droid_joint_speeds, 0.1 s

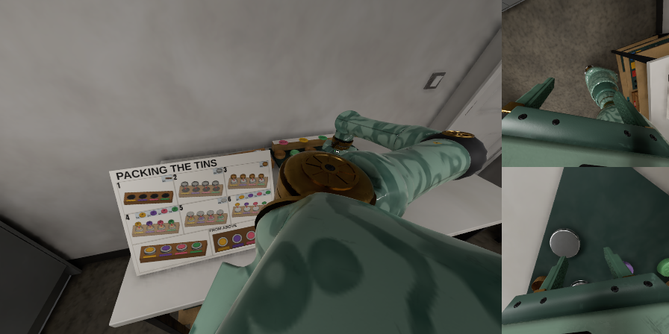R joints 98 143 -104 85 117 -93 -102, -45 -705 79, 1 0 -100, 95 -30 1, 67. L joints 163 59 -137 119 158 -110 81, 359 309 329, 0 0 -100, 0 -100 0, 110. Torso joints 367. Base. Head -70 39. Camera 85 -81 535, 27 -73 -63, -94 -34 0

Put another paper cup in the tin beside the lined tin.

[0.05, 0.03, -0.04, -0.97, 0.16, 0.00, -0.18, 0.39, 0.00, 0.00, 0.00, 0.00, 0.00, 0.00, 0.00, 0.00, 0.001, 0.000, 0.000, 0.00, 0.00, 0.00]
